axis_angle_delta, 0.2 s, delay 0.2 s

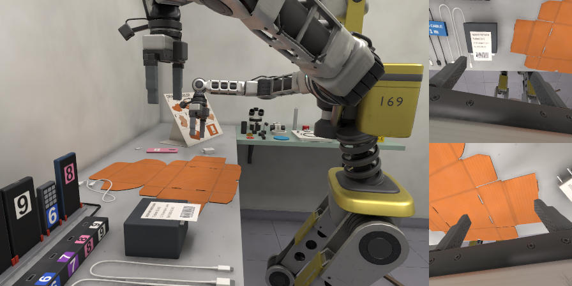R 526 -314 117, -6 28 -96, -2 -96 -28, 110. L 411 222 312, 0 0 -100, 0 -100 0, 110. Base. Camera 140 786 354, 26 -94 -23, -96 -28 2

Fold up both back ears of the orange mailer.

right position: 3.6 5.1 1.2; rotation: -0.86 -0.27 0.44 10.5
left position: 0.0 0.0 0.1; rotation: -0.89 -0.36 -0.29 0.1
base: 0.0 0.0 0.0
